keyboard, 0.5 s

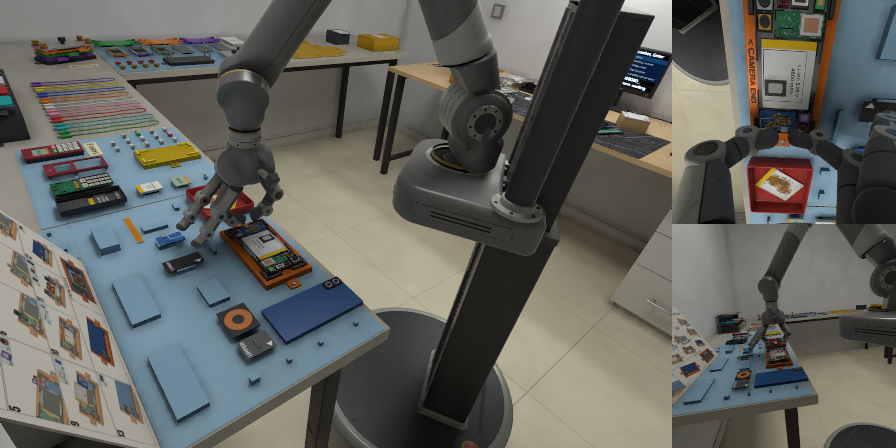R -136 491 712, 1 100 0, -78 0 -62, 10, tips 0 -19 158, 30 120 161, 0 15 160, -30 125 157. Base. Camera 534, 6 56 83, 99 -10 0

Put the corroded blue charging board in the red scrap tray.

> a2 f16 w2 x3 thumb 0 2 0 middle 0 -1 0
